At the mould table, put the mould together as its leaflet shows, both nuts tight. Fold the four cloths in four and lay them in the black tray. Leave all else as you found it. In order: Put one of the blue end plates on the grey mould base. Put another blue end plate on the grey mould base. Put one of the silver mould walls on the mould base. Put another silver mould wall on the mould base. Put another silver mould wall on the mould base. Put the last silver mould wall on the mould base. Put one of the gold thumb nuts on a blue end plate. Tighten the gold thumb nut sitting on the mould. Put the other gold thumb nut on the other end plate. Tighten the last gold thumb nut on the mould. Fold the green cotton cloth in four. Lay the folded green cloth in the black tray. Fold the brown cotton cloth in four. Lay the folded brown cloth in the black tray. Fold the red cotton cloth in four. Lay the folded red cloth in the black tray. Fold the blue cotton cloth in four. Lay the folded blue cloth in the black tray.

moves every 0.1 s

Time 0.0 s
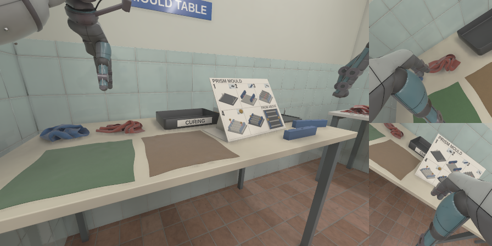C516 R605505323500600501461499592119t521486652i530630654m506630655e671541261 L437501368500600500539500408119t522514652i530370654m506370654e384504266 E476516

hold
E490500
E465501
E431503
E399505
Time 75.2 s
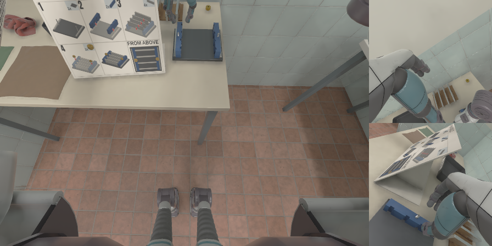C569 R495603412497600506400497502040t521527653i529588655m506588655e598536330 L500490418500600501499501400119t522514652i530370654m506370654e433511337 E500569

R504485507493501497500
R503492503
hold
R501500500
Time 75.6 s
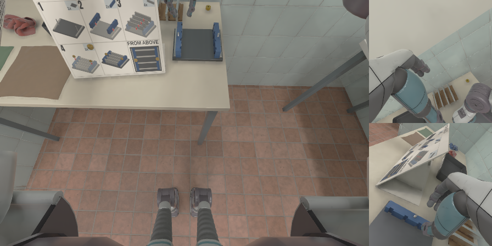C569 R496599413500600500400500503040t521527653i529588655m506588655e595533331 L500490418500600501499501400119t522514652i530370654m506370654e433511337 E500569

hold
hold
hold
L500500499 B501500500
L501500497 B502501500
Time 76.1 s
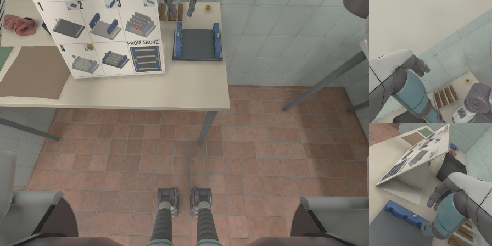C569 R496599414500600500400500503040t521527653i529588655m506588655e595533331 L500489418500600501499501400119t522514652i530370654m506370654e433511337 E500569

L502500496 B503501500
L501500496 B505502500
L501500496 B506502500
L502500494 B507503500
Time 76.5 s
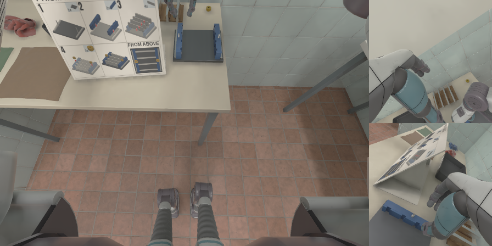C569 R496599414500600500400500503040t521527653i529588655m506588655e595533331 L501489416500600501499501400119t522514652i530370654m506370654e433512337 E500569

L503501493 B508503500
L503500491 B509503500
L503500490 B510503500
L504501490 B511504500
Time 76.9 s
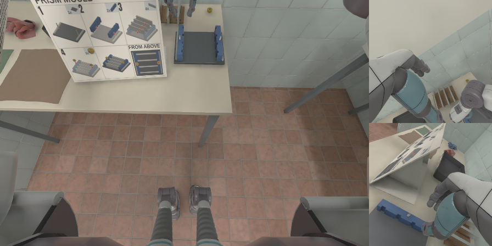C569 R496599414500600500400500503040t521527653i529588655m506588655e595533331 L502489412500600501499501400119t522514652i530370654m506370654e433513337 E500569

L505500489 B512504500
L504501488 B513505500
L505500487 B513505500
L505500486 B514505500
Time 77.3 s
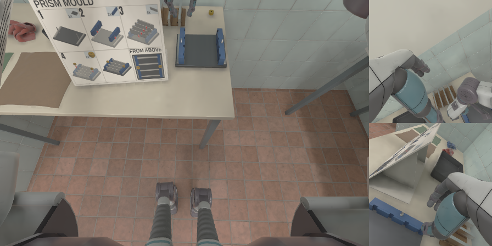C569 R496599413500600500400500503040t521527653i529588655m506588655e595533331 L504490407500600501499501400119t522514652i530370654m506370654e432514337 E500569

L505499486 B515505500
L506499485e497500499 B516505501
L506500485e496497499 B516506500
L505500484e493495498 B516506500
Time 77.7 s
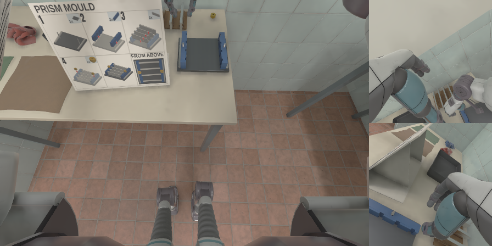C569 R496599414500600500400500503040t521527653i529588655m506588655e595533331 L506490401500600501499501400119t522514652i530370654m506370654e431514336 E500569

L505501484e492493498 B517506500
L506498483e491490497 B517506501
L507500483e491490497 B518506500
L507499483e492490497 B517506500
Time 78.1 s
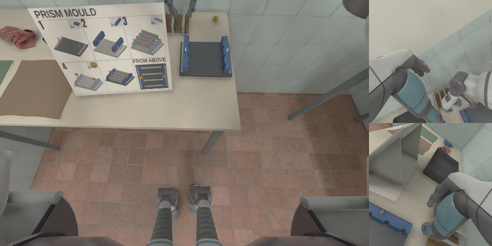C569 R496599414500600500400500503040t521527653i529588655m506588655e595533331 L508490394500600501499501400119t522514652i530370654m506370654e428511335 E500569

L506500483e492491497 B518506500
L506500483e493491497 B517506500
L505499483e494490497 B518506500
L506499483e495490497 B517506500
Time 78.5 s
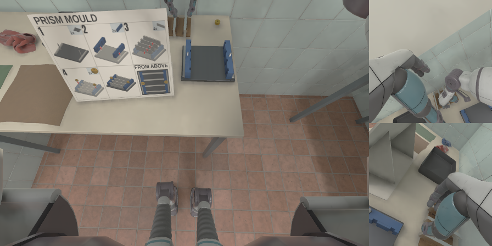C569 R496599414500600500400500503040t521527653i529588655m506588655e595533331 L511490388500600501499501400119t522514652i530370654m506370654e425507334 E500569

L506501484e494492497 B517506501
L506500485e495491497 B516506500
L505500484e495492497 B516506500
L506499484e498493498 B515506500
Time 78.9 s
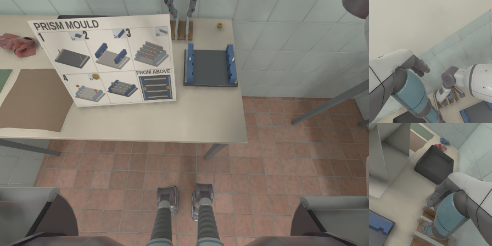C569 R496600414500600500400500503040t521527653i529588655m506588655e595534331 L513490381500600501499501400119t522514652i530370654m506370654e423505333 E500569

L505499485e498493498 B515506500
L505500487e498493498 B514505500
L504499488e497493498 B514505500
L505499488e498492497 B513504501
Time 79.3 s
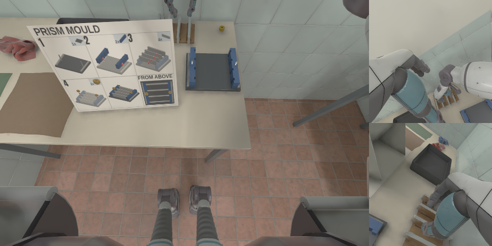C569 R496599414500600500400500503040t521527653i529588655m506588655e595533331 L515490376500600501499501400119t522514652i530370654m506370654e422501332 E500569

L505500488e498495498 B512504500
L504499489e499494498 B510504500
L503500490e500496499 B509504500
L503499491e498495498 B509503500
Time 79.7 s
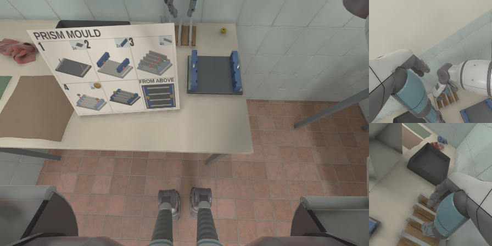C569 R496599414500600500400500503040t521527653i529588655m506588655e595534331 L516490372500600501499501400119t522514652i530370654m506370654e421499332 E500569

L502500492e499497499 B508502500
L503502494e500497499 B507502500
L503499495e501496499 B505502500
L502499495e500497499 B504502500
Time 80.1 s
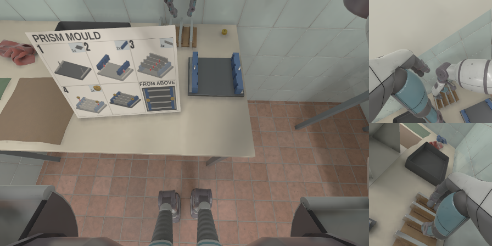C569 R496599413500600500400500503040t521527653i529588655m506588655e595533331 L517489369500600501499501400119t522514652i530370654m506370654e421497331 E500569

L501499496e499497499 B503501500
Le500500500
hold
L501502500
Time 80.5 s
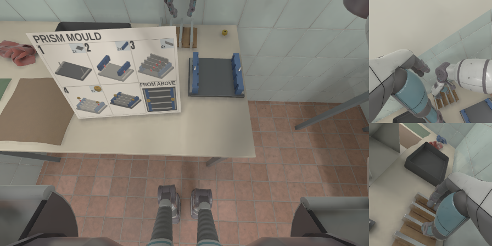C569 R496599413500600500400500503040t521527653i529588655m506588655e595533331 L518490368500600501499501400119t522514652i530370654m506370654e421497332 E500569

hold
hold
hold
hold
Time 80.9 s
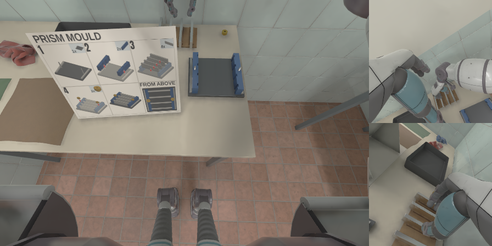C569 R496599413500600500400500503040t521527653i529588655m506588655e595533331 L518489368500600501499501400119t522514652i530370654m506370654e421497332 E500569

hold
hold
E494490
E481466
E465438
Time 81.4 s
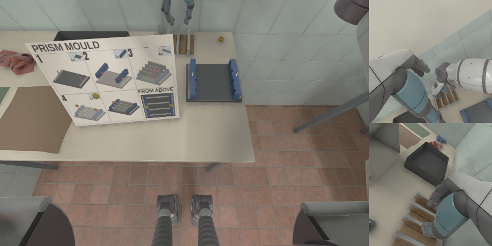C565 R490600412500600500400500500040t521527653i529588655m506588655e591534333 L513490368500600501503501400119t522514652i530370654m506370654e418498328 E498565

E455421
E459428
hold
hold
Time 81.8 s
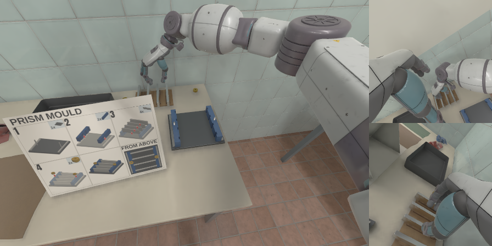C550 R463605404500600500401500484040t521527653i529588655m506588655e575539342 L492495364500600501518501402119t522514652i530370654m506370654e404503310 E489550

hold
hold
hold
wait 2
R502504503t500503500i500497500m500497500
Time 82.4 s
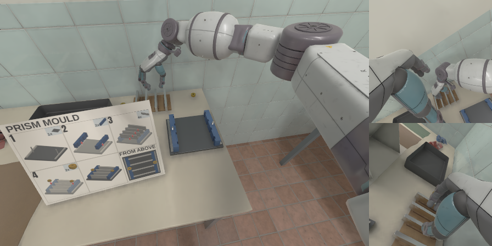C549 R461605404500600500401500484040t521527653i529588655m506588655e574540342 L491496364500600501519501402119t522514652i530370654m506370654e403503309 E489549

R505509506t500505500i500495500m500495500
R508514509t500505500i500495500m500495500
R510516511500501500500t500504500i500495500m500495500
R511519513t500504500
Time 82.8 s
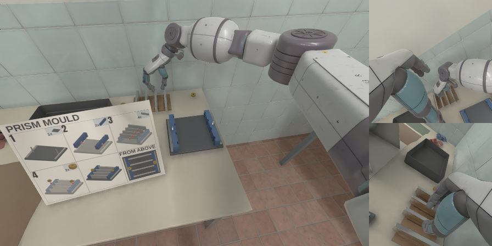C549 R465611407500600500401500484029t521533653i529582655m506582655e574543342 L491496364500600501519501402119t522514652i530370654m506370654e403503309 E489549

R512520514t500503499i500497499m500498499
R512521514t499500500i501500500m500499500e497510500
R512521514500501500500t499500500i500499500
R511522513t500504500i500497500m500498500
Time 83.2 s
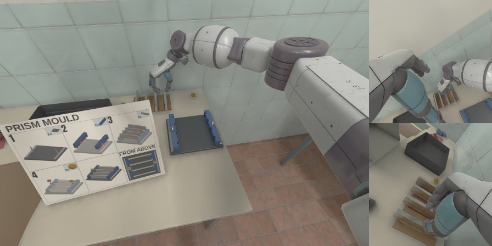C549 R470619413500600499401500485026t521534653i530580655m506581655e573547342 L491496363500600501519501402119t522514652i530370654m506370654e404503309 E489549

R509522510t501500500i500501500m499500500
R505523506t501500500m500501500
R502522503t500499500i500502500m500501500
R500519500
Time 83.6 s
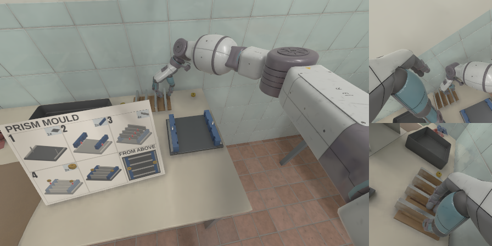C549 R471628415500600499401500485025t522535653i530581654m506581654e571553342 L491496363500600501519501402119t522514652i530370654m506370654e403503309 E489549

R500517500e498506498
R500513500e498503499
R500510500
R500507499
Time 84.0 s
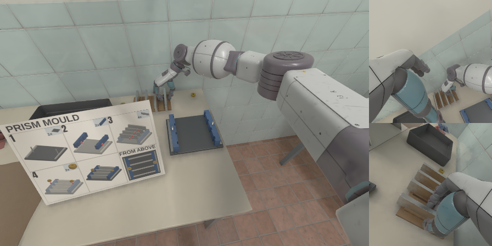C549 R471633415500600500401500485025t521535653i530581654m506580654e570556342 L491496364500600501519501402119t522514652i530370654m506370654e403503309 E489549

hold
hold
Rm500501500
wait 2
Rt500503500i500497500m500497500
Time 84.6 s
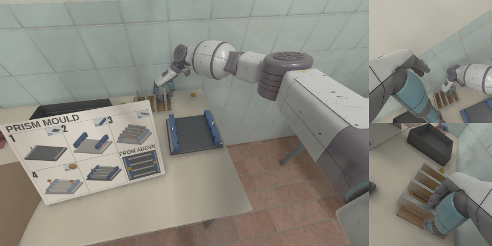C549 R471633415500600500401500485025t521535653i530581654m506580654e570556342 L491496364500600501519501402119t522514652i530370654m506370654e403503309 E489549

Rt500504500i500496500m500496500
Ri500496500
Rt500503500i500496500m500496500
Rt500503500i500496500m500496500
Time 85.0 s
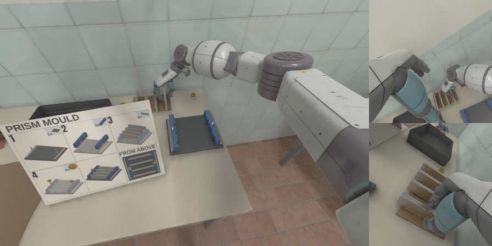C549 R471633415500600500401500485016t522539653i530576654m506576654e570556342 L491496364500600501519501402119t522514652i530370654m506370654e403503309 E489549

Rt500503500i500496500
Rt500503500i500495500m500502500
Rt500503500i501500500
Rt500503500i500501500
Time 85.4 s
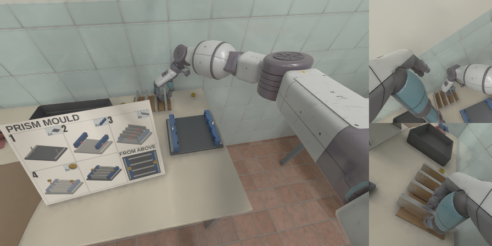C549 R471633415500600500401500485011t522543653i530573655m506575654e570556342 L491496364500600501519501402119t522514652i530370654m506370654e404503309 E489549

Rt499504500
R500501500
Rt500499500i500498499
Rt501508497i500492497m500497499
Rt502518493i500486495m500494498
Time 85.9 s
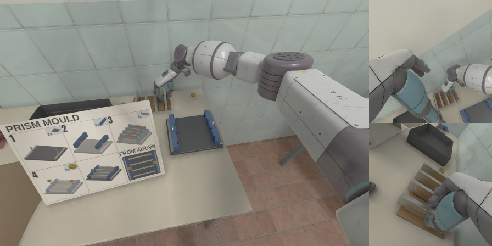C549 R471633415500600500401500485008t522545653i530574654m506575654e570556342 L491496364500600501519501402119t522514652i530370654m506370654e403503309 E489549

Rt503525490i499482494m500492497
hold
Ri499483494
hold
hold
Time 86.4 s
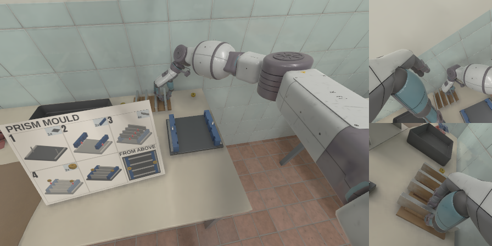C549 R471633415500600500401500485006t521546652i529573654m506574653e570556342 L491496364500600501519501402119t522514652i530370654m506370654e403503309 E489549

hold
R500497500
R500495500
R500492501
R500489500
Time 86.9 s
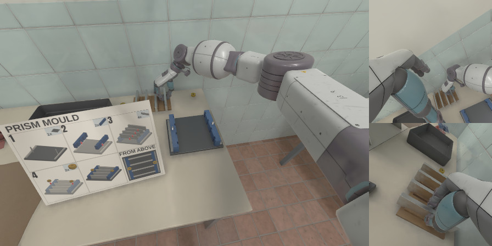C549 R472633415500600500401500485006t521546652i529573655m506574654e570556341 L491496364500600501519501402119t522514652i530370654m506370654e403503308 E489549

R500488500
R500488499
R500490499
R500492499
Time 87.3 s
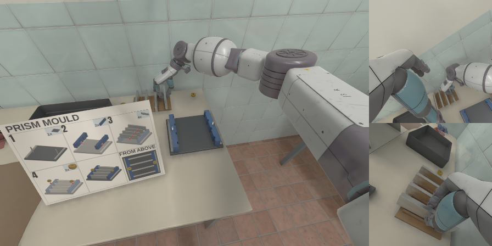C549 R472629415500600500401500485006t521547652i529573655m506574654e571554342 L491496364500600501519501402119t522514652i530370654m506370654e403503308 E489549

hold
hold
hold
R499491500
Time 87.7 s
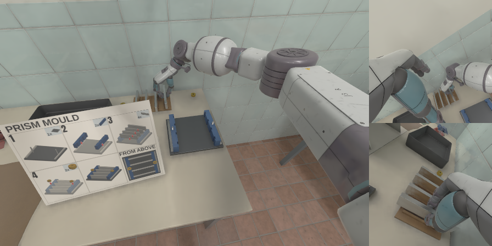C549 R472628415500600500401500485006t521547652i529573655m506574654e571554342 L491496364500600501519501402119t522514652i530370654m506370654e403503308 E489549

R500484500
R500476500e503486501
R501474499e504484501
R502473497500499500500e505485501
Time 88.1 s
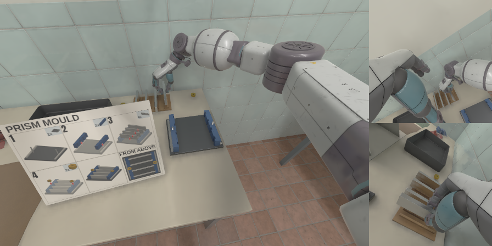C549 R472620415500600500401500485006t521547652i529573655m506574654e572550342 L491496364500600501519501402119t522514652i530370654m506370654e403503308 E489549

R504476494500497500500e508488500
R507483491500493500500e508493499
R509488489500489500500e506496499
R510492487499488500500e505498499
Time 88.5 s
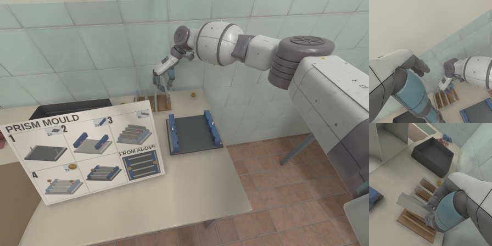C549 R474614412500600501403500474006t521547652i529573655m506574654e575547342 L491496364500600501519501402119t522514652i530370654m506370654e403503308 E489549

R511495486499487500500e506500498
R512496485499487500500e507500498
R512495485500487500500e507499499
R512495485500487500500e506499499
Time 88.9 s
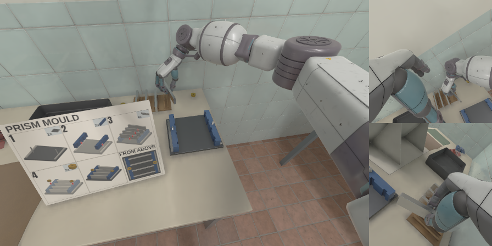C549 R479613406500600501409500458006t521547652i529573655m506574654e578546341 L491496364500600501519501402119t522514652i530370654m506370654e403503308 E489549

R512495485499487500500e505499499
R512495485499487500500e505499499
R512496485499487500500e505499499
R512496486500487500500e505498499
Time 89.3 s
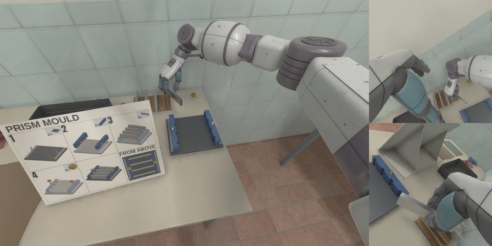C549 R484612400499600500419499442006t521547652i529573655m506574654e581547340 L491496364500600501519501402119t522514652i530370654m506370654e403503308 E489549

R512496486500487499500e504498499
R512496485499487499500e504498499
R511495485499488499500e505498499
R511495485499488500500e506498499
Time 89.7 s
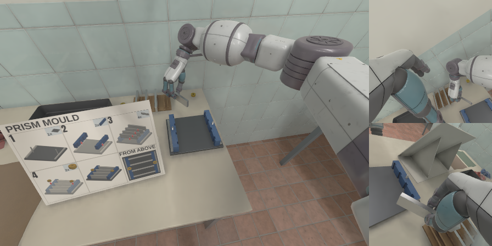C549 R489611394500600500430500429006t521547652i529573655m506574654e583546340 L491496364500600501519501402119t522514652i530370654m506370654e403503308 E489549

R511495485500487500500e505498499
R512497485500487500500e505498499
R511497485499487500500e504498499
R510499485499487499500e503499499
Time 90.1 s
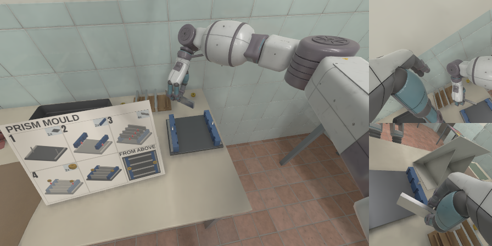C549 R493611388499600500444500417006t521547652i529573655m506574654e586546339 L491496364500600501519501402119t522514652i530370654m506370654e403503309 E489549

R509499485499487499500e503499499
R508499485500487499500e503498499
R509499485500487500500e504498499
R509499485500487500500e504498499
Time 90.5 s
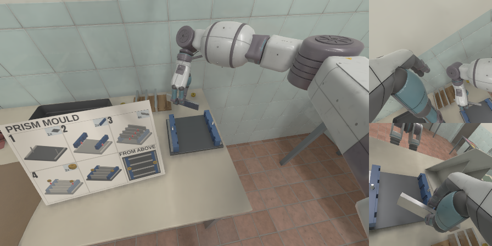C549 R497611382499600501460500408006t521547652i529573655m506574654e588545339 L491496364500600501519501402119t522514652i530370654m506370654e403503308 E489549

R509499485499488500500e504499499
R508500485499488499500e503499499
R508499485499487500500e503499499
R508499485500487500500e503499499
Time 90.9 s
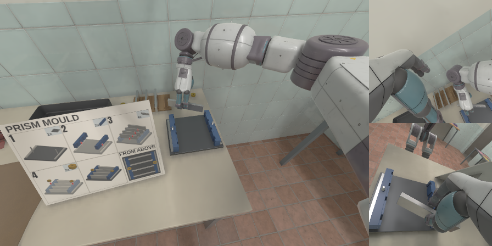C549 R500612376499600500477500403006t521547652i529573655m506574654e590545338 L491496364500600501519501402119t522514652i530370654m506370654e403503308 E489549

R509499485500487500500e504498499
R509499485500487499500e504498499
R509500485499487499500e504499499
R509499485499488500500e504498499
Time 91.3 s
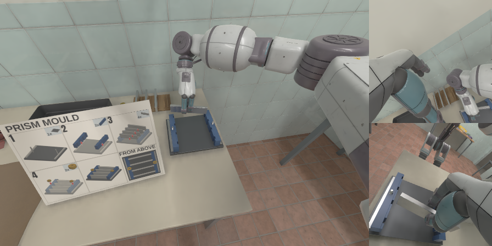C549 R504612371500600500495500400006t521547652i529573655m506574654e592545338 L491496363500600501519501402119t522514652i530370654m506370654e403503308 E489549

R509499486500488500500e505498498
R508500486500488500500e505498498
R507501487500489499500e503499499
R506501489499490499500e501500500
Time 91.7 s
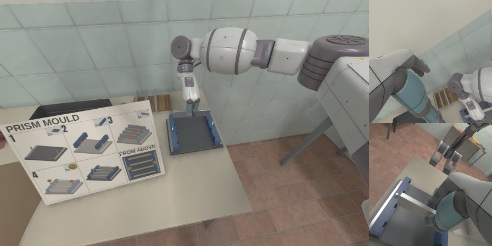C549 R507614365500600500511500401006t521547652i529573655m506574654e594545337 L491496364500600501519501402119t522514652i530370654m506370654e403503309 E489549

R505500492500492500500e501499500
R503503495e501501500
R502505497500499500500e500502500
hold
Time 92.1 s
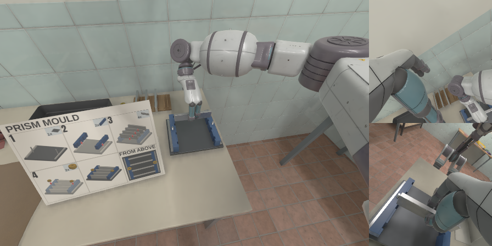C549 R508616364500600500516500401006t521547652i529573655m506574654e595545337 L491496364500600501519501402119t522514652i530370654m506370654e403503309 E489549

R500500499
hold
hold
hold
R499499500499500499500
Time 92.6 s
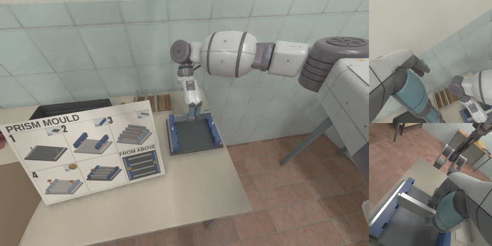C549 R508616364500600500516500401006t521547652i529573655m506574654e595545337 L491496364500600501519501402119t522514652i530370654m506370654e403503309 E489549

R499501500
R498503500499500499500
R499504501499500499500
R498504501499500498500
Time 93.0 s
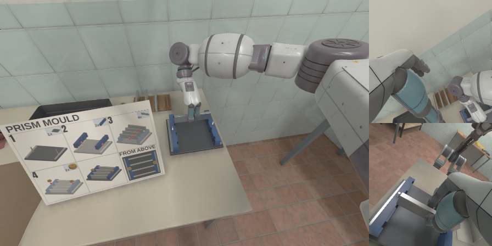C549 R508618364501600498516498401006t521547652i529573655m506574654e593547337 L491496364500600501519501402119t522514652i530370654m506370654e403503308 E489549

R498505500498500498500
R498504500
R499503500499500499500
R499501501t504523491i500483493
